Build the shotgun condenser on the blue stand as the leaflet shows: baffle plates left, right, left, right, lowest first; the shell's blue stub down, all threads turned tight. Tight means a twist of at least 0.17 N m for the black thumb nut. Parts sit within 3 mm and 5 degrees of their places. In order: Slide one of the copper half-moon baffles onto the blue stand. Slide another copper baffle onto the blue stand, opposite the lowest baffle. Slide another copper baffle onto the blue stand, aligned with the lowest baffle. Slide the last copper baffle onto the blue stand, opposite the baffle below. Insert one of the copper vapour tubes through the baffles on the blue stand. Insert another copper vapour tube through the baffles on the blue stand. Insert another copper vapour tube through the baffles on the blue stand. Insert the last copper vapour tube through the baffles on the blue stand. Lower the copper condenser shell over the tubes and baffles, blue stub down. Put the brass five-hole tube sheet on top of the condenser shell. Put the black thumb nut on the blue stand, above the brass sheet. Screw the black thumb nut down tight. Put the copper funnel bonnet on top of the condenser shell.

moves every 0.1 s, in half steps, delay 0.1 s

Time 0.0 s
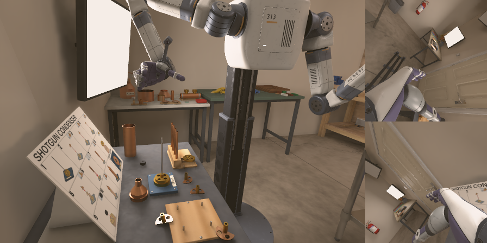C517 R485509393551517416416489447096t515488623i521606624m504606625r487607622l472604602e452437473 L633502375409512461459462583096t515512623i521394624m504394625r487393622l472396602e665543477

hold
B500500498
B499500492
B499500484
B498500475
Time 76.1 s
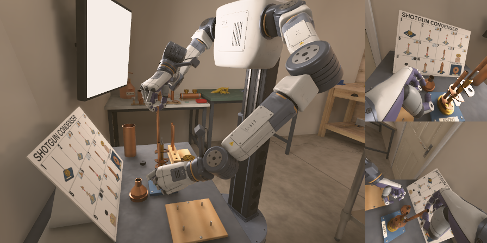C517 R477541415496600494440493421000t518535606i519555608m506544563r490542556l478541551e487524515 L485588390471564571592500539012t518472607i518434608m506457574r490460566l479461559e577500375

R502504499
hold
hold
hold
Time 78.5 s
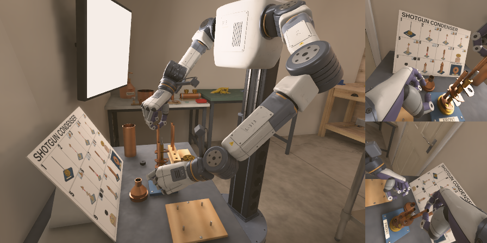C517 R477557414495600494440493421000t518535606i519555608m506544563r490542556l478541551e490528518 L485588390471564571592500538012t518472607i518434608m506457574r490460566l479461559e577500375

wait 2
R500502500
R499504498
R499510498
R500512500
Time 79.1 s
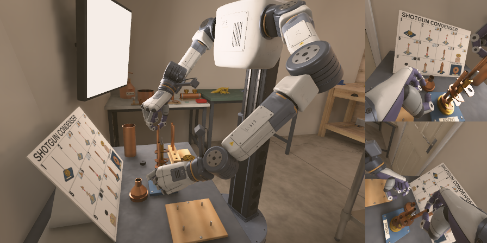C517 R477558414495600494440493421000t518535606i519555608m506544563r490542556l478541551e490528518 L485588390471564571592500539012t518472607i518434608m506457574r490460566l479461559e577500375

hold
hold
hold
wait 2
R501506502
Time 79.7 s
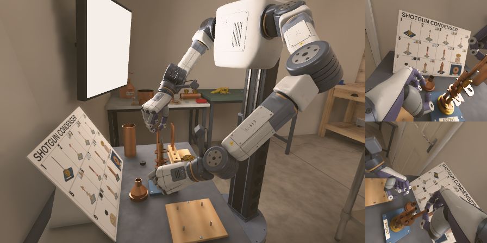C517 R477559414495600494440493421000t518535606i519555608m506544563r490542556l478541551e491529519 L485588390471564571592500539012t518472607i518434608m506457574r490460566l479461559e577500375

R504512505500500503500
R504516505
R501518502
R500520500
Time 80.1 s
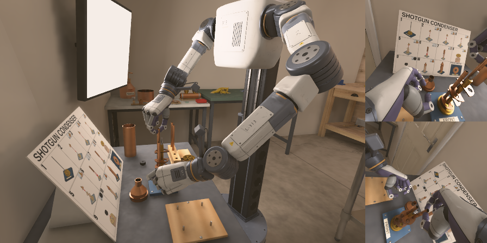C517 R478562415494600494440492421000t518535606i519555608m506544563r490542556l478541551e492530520 L485588390471564571592500538012t518472607i518434608m506457574r490460566l479461559e577500375

R499520498
R499522498
R500526500
R500518500
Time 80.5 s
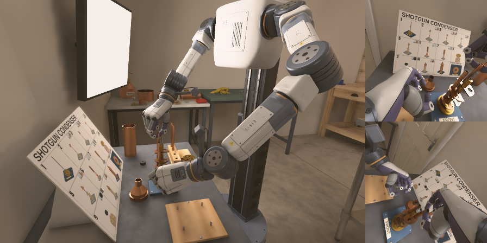C517 R477565415494600494440492421000t518535606i519555608m506544563r490542556l478541551e492530520 L485588390471564571592500539012t518472607i518434608m506457574r490460566l479461559e577500375

R500506500
R500500500
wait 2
R500506500
R500512500
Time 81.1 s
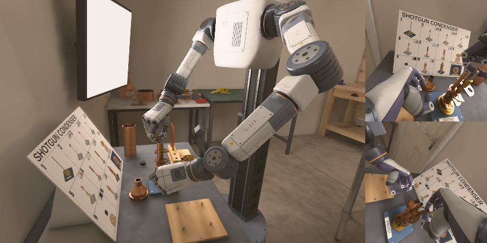C517 R478568415494600494440492421000t518535606i519555608m506544563r490542556l478541551e493531520 L485588390471564571592500539012t518472607i518434608m506457574r490460566l479461559e577500375

R500516500
R500514500
R500510500
hold
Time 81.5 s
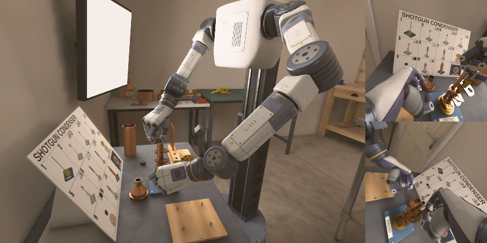C517 R478571415494600494440492420000t518535606i519555608m506544563r490542556l478541551e494532521 L485588390471564571592500539012t518472607i518434608m506457574r490460566l479461559e577500375

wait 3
Rt501504498i501496498
Rt500499500i500499500
Rt500498500i500502500
Rt500496501i499504500
Rt500496500i500504500
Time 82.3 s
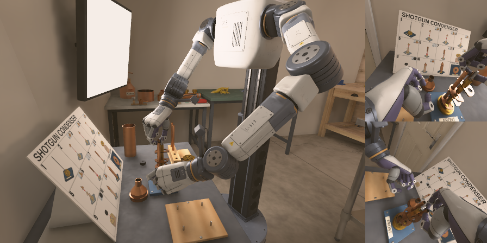C517 R478571415494600494440492421003t518533606i519556608m506544563r490542556l478541551e494532521 L485588390471564571592500539012t518472607i518434608m506457574r490460566l479461559e577500375

Ri499505500m500500501r500500501l500500501
Rt500501500m500499505r500500503l500500503
Rm500499507r500499503l500499503
Rm500499507r500499506l501498505
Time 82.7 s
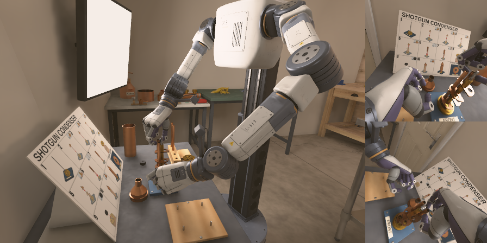C517 R478571415494600494440492421007t518531606i518562608m506544567r490542558l478541553e494532521 L485588390471564571592500539012t518472607i518434608m506457574r490460566l479461559e577500375

Rm500500505r500500504l501499504
Rm500500502r500500504l500500503
Rm500500502l500500502
Rr500500502
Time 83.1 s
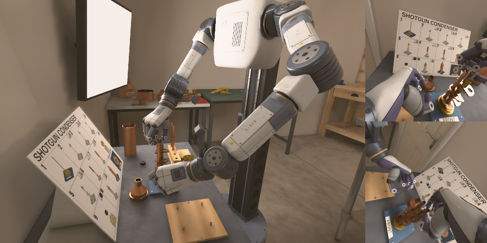C517 R478571415494600494440492421006t518532607i518562608m506543573r490541564l478539558e494532521 L485588390471564571592500538012t518472607i518434608m506457574r490460566l479461559e577500375

R500496500m500501502r500500502l501500501
R500478500l501500501
R501458504t500497500i500503500r500499501
R506460525499504498500e487498519
R514476552500508500500
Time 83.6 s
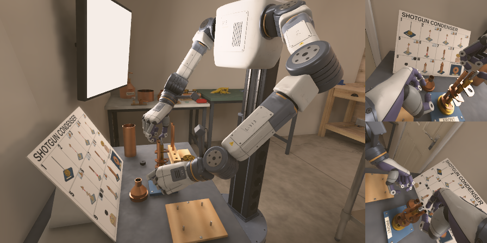C517 R478566415494600494440491421009t518530606i518564608m506544574r490540566l479539559e492531522 L485588390471564571592500539012t518472607i518434608m506457574r490460566l479461559e577500375

R519496580502510499500
R523506592502512499500
R524514599500514497500
R524514599500516497500
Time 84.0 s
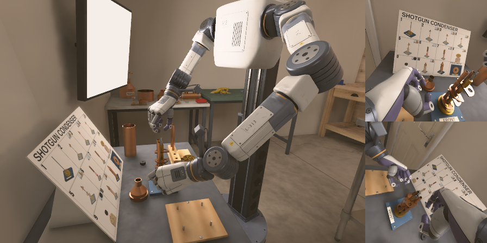C517 R482565432494600494433492426011t518529606i518565608m506544575r490540566l479539559e495536537 L485588390471564571592500538012t518472607i518434608m506457574r490460566l479461559e577500375

R524516599502516499500
R524514597502514499500e519506586
R524514594502512499500
R521514586502512499500
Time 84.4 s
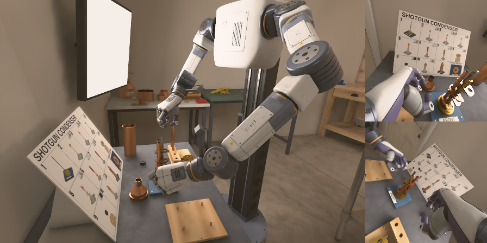C517 R487568452495600495426493433011t518529606i518565608m506544575r490540566l479539559e499537556 L485588390471564571592500539012t518472607i518434608m506457574r490460566l479461559e577500375

R517512570502510499500
R511508549502508499500
R506504525
hold
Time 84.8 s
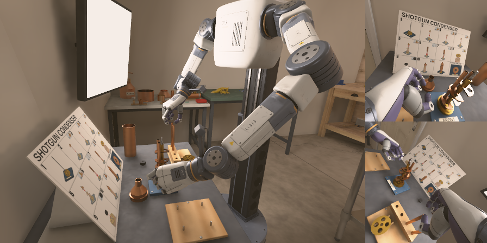C517 R490570466495600496421494438011t518529606i518565608m506544575r490540566l479539559e502537566 L485588390471564571592500539012t518472607i518434608m506457574r490460566l479461559e577500375

R500500500
hold
hold
R497512500
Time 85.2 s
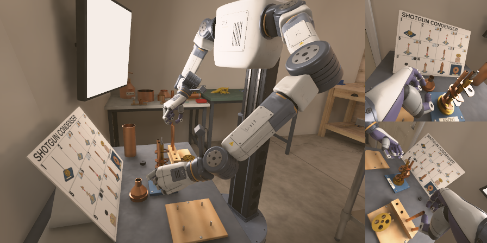C517 R490570466495600496421494438011t518529606i518565608m506544575r490540566l479539559e502537566 L485588390471564571592500538012t518472607i518434608m506457574r490460566l479461559e577500375

R497522500
R497528500
R498524501
R500514500
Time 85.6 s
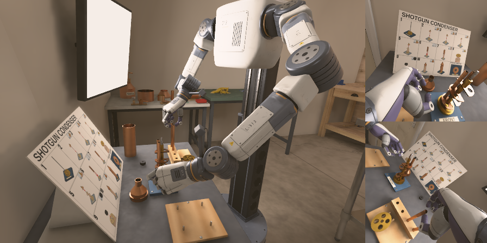C517 R489574466495600496421494438011t518529606i518565608m506544575r490540566l479539559e503537566 L485588390471564571592500539012t518472607i518434608m506457574r490460566l479461559e577500375

hold
hold
Rt499505500i500495500
R500500500
Rt500504500i500494500
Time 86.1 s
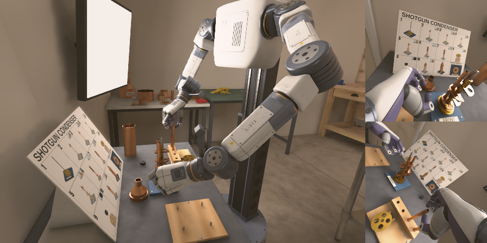C517 R489575466495600496421494438007t517531607i518563608m506544574r490540566l479539559e504537566 L485588390471564571592500539012t518472607i518434608m506457574r490460566l479461559e577500375

Ri501494500
Ri501494500
Rt500502500i501494500
Rt500500499i500499499
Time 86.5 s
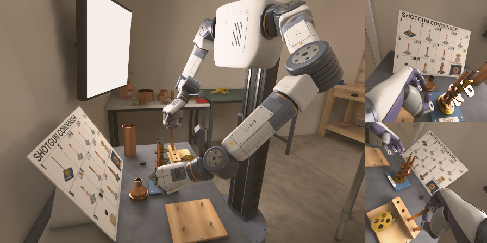C517 R489575466495600496421494438001t517534607i519556609m506544574r490540566l479539559e504537567 L485588390471564571592500539012t518472607i518434608m506457574r490460566l479461559e577500375

Rt500501499i500498498m500500499
Rt501504497i501496496m500500497r500500497l500500498
Rt501506497i501494496
Rm500500497r500500497l501500497
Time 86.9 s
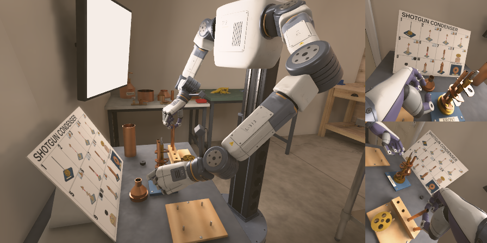C517 R489575466495600496421494438000t518535606i519555607m506544573r490540564l479539558e504537567 L485588390471564571592500539012t518472607i518434608m506457574r490460566l479461559e577500375

Rt500506497i501493497m500500497r500500497
Rm500500497l501501498
Rt500507497m500500497r500500497l500500498
Rt501507497i501493497m500500497l500500498
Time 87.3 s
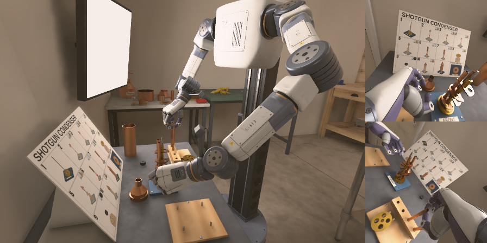C517 R489575466495600496421494438000t517535606i519554608m506544569r490540561l479540555e504537567 L485588390471564571592500539012t518472607i518434608m506457574r490460566l479461559e577500375

Rm500500497r500501497l500500498
R500486500m500500497l500501498
R500462500m500500497r500501498l500501498e487496492
R500442497e481496487
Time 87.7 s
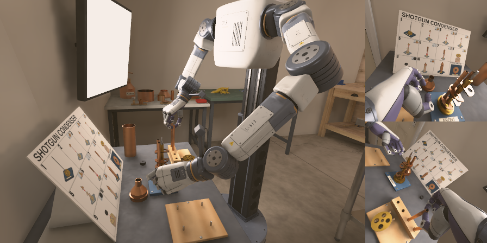C517 R489573466495600496421494438000t518535606i519554608m507544565r490541558l478540553e503537566 L485588390471564571592500539012t518472607i518434608m506457574r490460566l479461559e577500375

R499434496501498502500t501508496m500501498r500501498l500501499
R503438478500490500500
R506446448500476500500
R510456426500466500500r499502499
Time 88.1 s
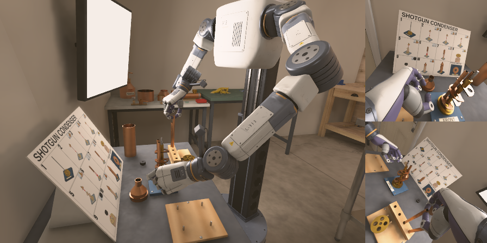C517 R490561463495600495424494435000t518535606i519554608m507545563r490542556l478541551e498537559 L485588390471564571592500538012t518472607i518434608m506457574r490460566l479461559e577500375

R510462416500460500500
R509464414502460499500
R509462414500460500500e457476425
R510460416499460498500
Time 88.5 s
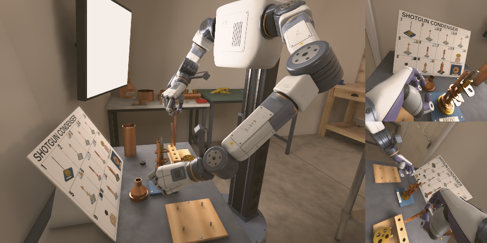C517 R492553446497600495445494416000t518535606i519554608m507545563r490543556l478542551e490533544 L485588390471564571592500539012t518472607i518434608m506457574r490460566l479461559e577500375

R510462416499460498500
R507462415499460498500
R504464415500460500500
R491470417500460500500
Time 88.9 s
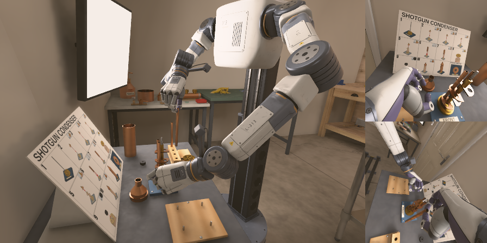C517 R494545428499600495472495404000t518535606i519554608m507545563r489543556l478542551e483526528 L485588390471564571592500538012t518472607i518434608m506457574r490460566l479461559e577500375

R472480419499458498500
R459490431497462500500
R458496446497470500500
R468498467497482500500
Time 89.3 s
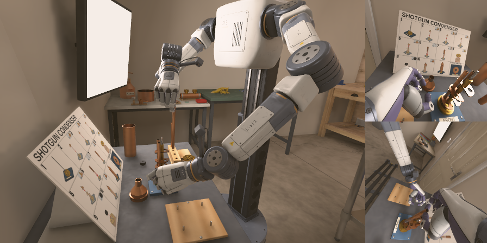C517 R489541412500600495500495400000t518535606i519554608m507545563r489543556l478542551e479517516 L485588390471564571592500539012t518472607i518434608m506457574r490460566l479461559e577500375

hold
R496500498
R501502502500500500500
hold
